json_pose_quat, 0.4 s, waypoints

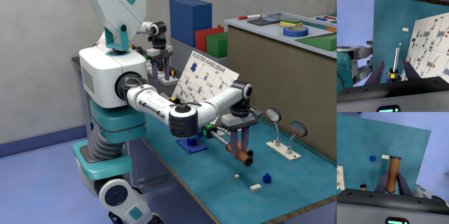R 363 -440 152, 0 1 -100, -100 0 0, 31. L 352 221 246, 1 -1 -100, 96 26 0, 61. Base. Camera -406 -1523 930, 37 83 -41, 90 -43 -5
{"right": {"position": [0.363, -0.440, 0.152], "rotation": [0.004, -0.706, 0.708, 0.000], "gripper": 0.031}, "left": {"position": [0.352, 0.221, 0.246], "rotation": [0.005, 0.607, 0.794, -0.002], "gripper": 0.061}, "base": [0.000, 0.000, 0.000]}

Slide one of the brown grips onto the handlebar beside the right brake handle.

{"right": {"position": [0.364, -0.430, 0.152], "gripper": 0.021}}
